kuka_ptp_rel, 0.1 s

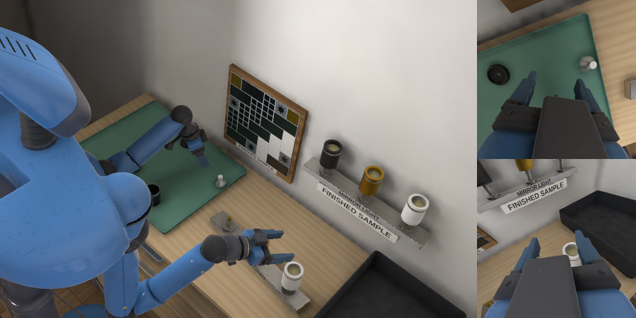R joints 29 -11 142 0 -60 0, 468 -427 232, 83 -45 -32, -48 -88 0, 72. L joints -10 29 87 7 -97 -18, 649 84 86, 30 -18 -94, -51 -86 0, 77. Torso joints 681. Base. Camera -364 -881 1573, 54 42 -73, 68 -73 8

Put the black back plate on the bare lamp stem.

L: PTP_REL {A1 2.36, A2 1.17, A3 -2.38, A4 0.71, A5 0.91, A6 -2.31}
